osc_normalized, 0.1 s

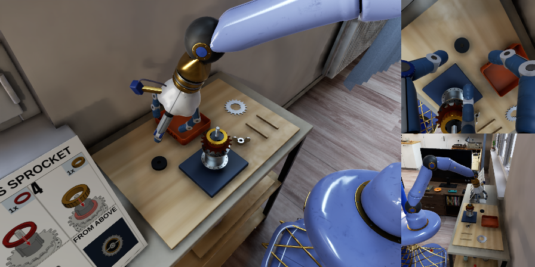R 594 139 168, 34 10 -94, 18 -98 -4, 63, tips 0 -39 147, 34 20 147, -34 20 146. Camera 311 477 635, 32 -58 -75, -86 -51 2

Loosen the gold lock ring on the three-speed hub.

[-0.089, -0.046, 0.092, 0.042, 0.029, -0.141, 0.11, 0.000, 0.000, 0.000, 0.000, 0.000, 0.000, 0.000, 0.000, 0.000]
